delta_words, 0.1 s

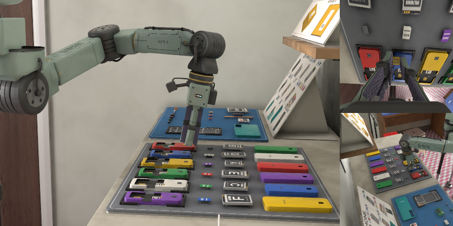R 53 315 1301, -17 99 1, -3 0 -100, 15. Base. Camera 369, 0 19 98, 100 -1 0

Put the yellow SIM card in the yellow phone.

R left 34 down 1 near 32 cw 1 tipright 4 close 2 B500500500
